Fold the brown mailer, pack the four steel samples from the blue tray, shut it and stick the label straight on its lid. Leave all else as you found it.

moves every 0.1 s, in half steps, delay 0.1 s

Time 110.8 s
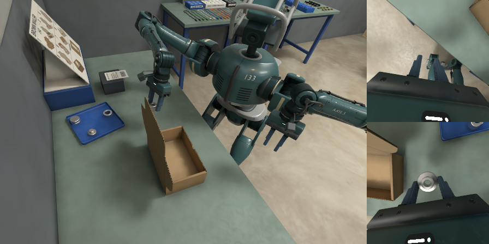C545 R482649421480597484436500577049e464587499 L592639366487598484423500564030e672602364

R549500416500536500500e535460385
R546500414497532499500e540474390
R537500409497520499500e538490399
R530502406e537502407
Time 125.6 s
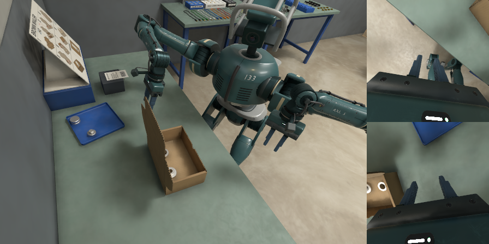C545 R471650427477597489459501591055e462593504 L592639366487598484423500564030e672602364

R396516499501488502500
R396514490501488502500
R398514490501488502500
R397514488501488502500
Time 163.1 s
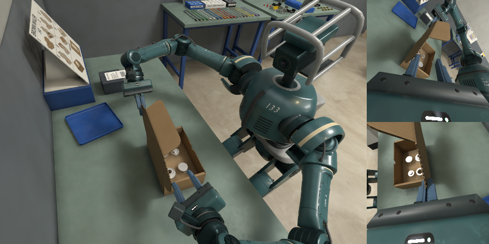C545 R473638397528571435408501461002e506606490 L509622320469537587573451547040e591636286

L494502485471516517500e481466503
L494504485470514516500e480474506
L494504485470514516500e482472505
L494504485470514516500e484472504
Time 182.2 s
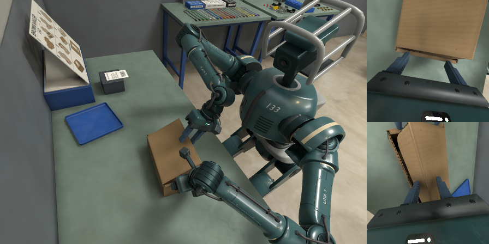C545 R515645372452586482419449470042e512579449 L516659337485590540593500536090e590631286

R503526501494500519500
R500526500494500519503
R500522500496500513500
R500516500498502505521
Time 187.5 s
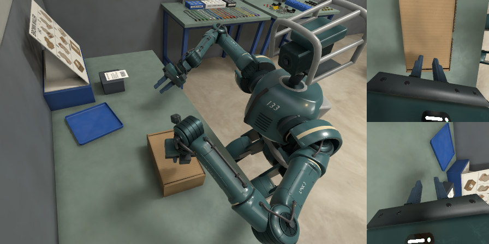C545 R481647454429566477436425482031e557606531 L509645351497597525599500514024e565621293

R445502585498494510500
R444502583497494508500
R443500581497494508500
R440500580498494510500
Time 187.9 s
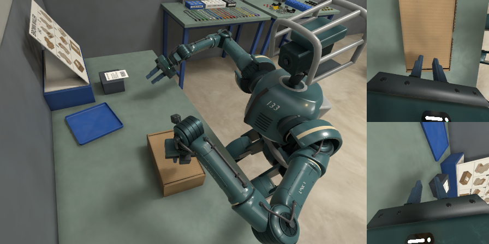C545 R468647472426561472442421480031e566614537 L509645351497597525599500514024e565621293

R440500580498494510500
R440500580498494510500
R440502580498494510500
R440502580498492510500
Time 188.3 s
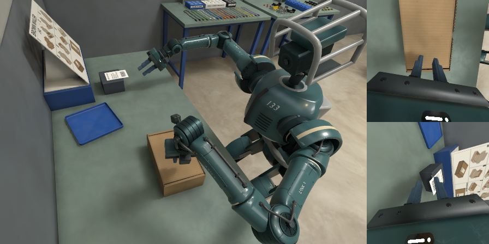C545 R455648490424555467449417479031e567616537 L509645351497597525599500514024e565621293

R444500576498494510500
R467498546
R491500514
R500500500501500502500
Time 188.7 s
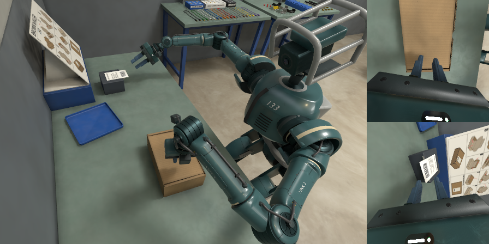C545 R444648505422550463454414479031e562616535 L509645351497597525599500514024e565621293

hold
hold
hold
hold
hold
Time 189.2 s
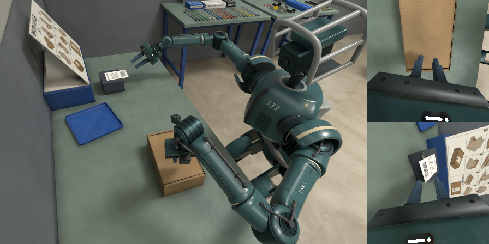C545 R444648505421550463455413479031e562616535 L509645351497597525599500514024e565621293

R501500497
hold
hold
hold
R492518493493498513500
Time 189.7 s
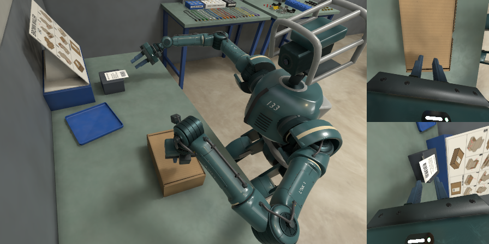C545 R444648505421550463455413479031e562616535 L509645351497597525599500514024e565621293

R485534488488498524500
R484536490490500523500
R486526491491500518500
R489520492492500515500
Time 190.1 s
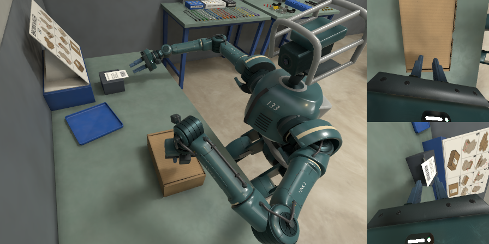C545 R441654502416535459469406485031e561620535 L509645351497597525599500514024e565621293

R482518491496502513500
R468514485497502508500
R463508481497500504500
R467504483e468522481
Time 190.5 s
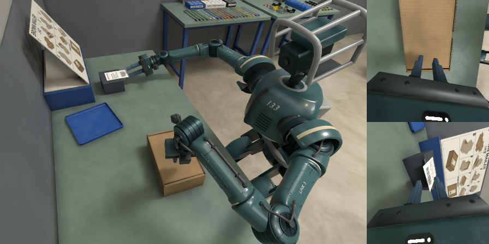C545 R436658500413526459476404489031e557626533 L509645351497597525599500514024e565621293

R477500490e482514487
hold
hold
hold
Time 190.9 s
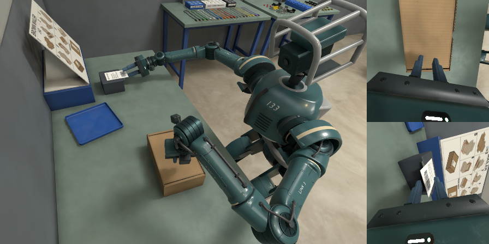C545 R432658498413526458476403489031e553629530 L509645351497597525599500514024e564621293

R500502500500500500469
hold
R500500500
hold
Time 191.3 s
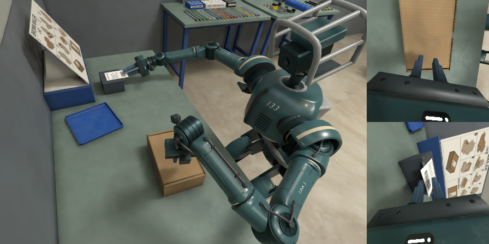C545 R432658498413526458476403489016e553629530 L509645351497597525599500514024e564621293

hold
hold
hold
hold
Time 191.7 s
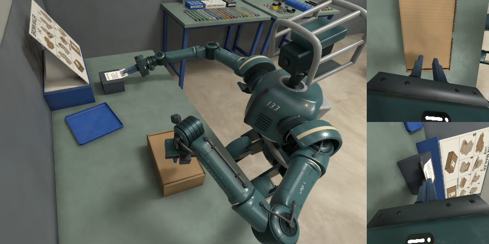C545 R432657498413525458477403489000e553629530 L509645351497597525599500514024e564621293

hold
hold
R503498501503500496500
R503484501504500491500
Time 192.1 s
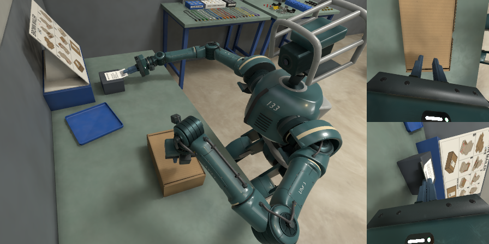C545 R432657498413526459476404488000e553629530 L509645351497597525599500514024e564621293

R505464502506498486500e499462503
R510446502509498482500e502456504 Le499500498
R506432504507500483500
R501416502504502487500
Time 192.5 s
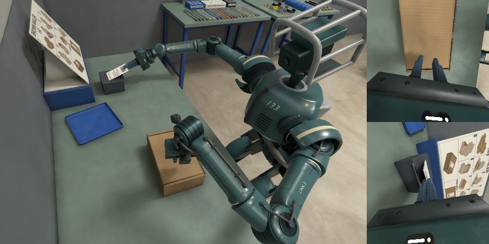C545 R433648498416537460467407484000e553622530 L509645351497597525599500514024e564621293

R498430501504502491500
R497464499
hold
R500500500
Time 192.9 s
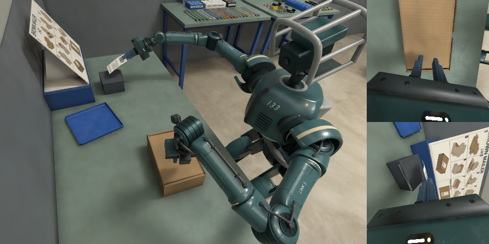C545 R433636498418543462462410482000e552615530 L509645351497597525599500514024e564621293

hold
R512500480 L504500494498498501496
R534502444 L509500482496494500500
R548500419e527482513 L512498471493490499500
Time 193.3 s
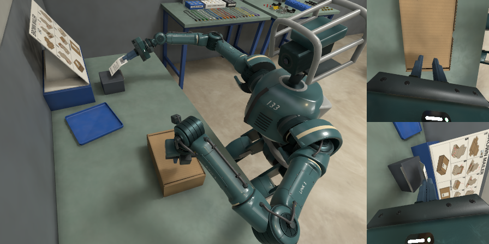C545 R435637495418542461462409482000e553615530 L510645350496597524599500516020e565621293

R552500413e521484510 L513500469490490498500
R553500414499502498500 L514500470490490498500
R551502415 L514500470493490499500
R551500415 L514500470493490499500
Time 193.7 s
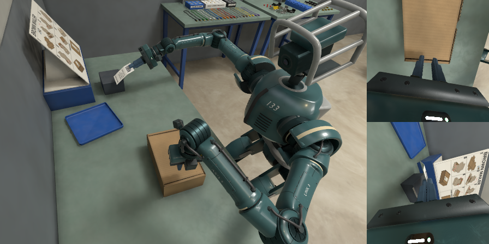C545 R446637476418543462461410482000e558613533 L513645344495598518597500523020e568620290

R553502414500502500500 L512500471493490499500e517484489
R553502414e487496493 L513500473490492498500e522476486
R551500415e480490488 L514498470490490498500e523480484
R550500414498502501500e474486484 L514500470493490499500
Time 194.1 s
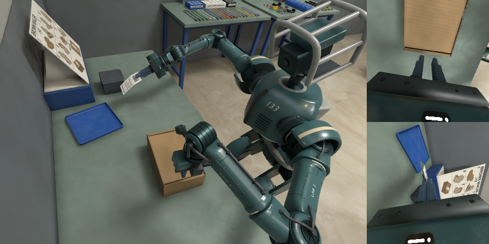C545 R458637457417542463461409482000e556612532 L516645337495599511595501530020e573617287

R551504415e466490477 L514502470493490499500
R551500415 L509500478493492499500
R551502415499500498500 L504498491
R551502415499502498500
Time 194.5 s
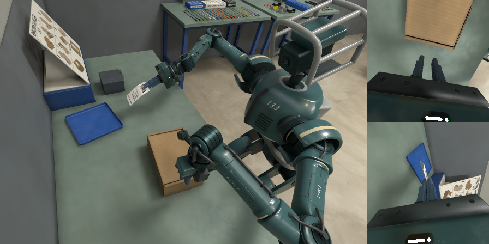C545 R470637438417542464462409483000e549610527 L518645332495600506593503536020e576616285

R553502414
R553500414e444474434
R551502415500502500500
R551502415
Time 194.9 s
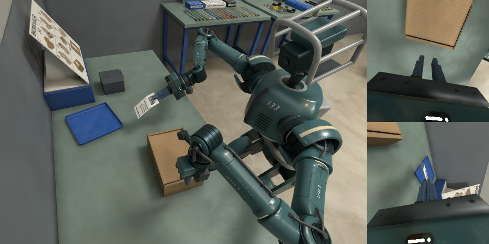C545 R482637419416542465461409484000e537606515 L518645332495600505593503536020e576616285

R553502414
R553502414502502499500e453476396
R553500414e461476390
R553500414e470484389
